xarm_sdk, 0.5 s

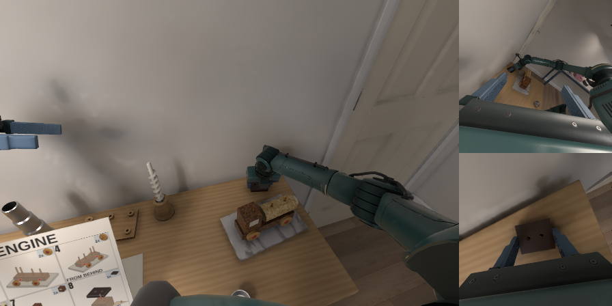R 589 -292 795, 31 -6 -95, -23 -97 -1, 67. L 490 199 1212, 3 -96 -27, -91 -14 39, 110. Base. Head -17 41. Camera 109 -25 1432, 72 -22 -66, -29 -96 0
right.set_servo_cartesian([589.1, -291.7, 794.9, -179.4, -18.6, -13.3])
right.set_gripper_position(516)
left.set_servo_cartesian([490.3, 199.3, 1211.9, 124.7, -61.6, -29.6])
left.set_gripper_position(850)
base.move(0.0, 0.0, 0.0)
head.move(-17.2, 41.4)

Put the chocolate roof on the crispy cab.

right.set_servo_cartesian([578.5, -284.0, 843.9, -179.3, -18.5, -11.4])
right.set_gripper_position(477)
left.set_servo_cartesian([490.6, 199.3, 1211.7, 124.6, -61.6, -29.6])
base.move(-0.2, 0.1, 0.0)
head.move(-17.1, 41.4)
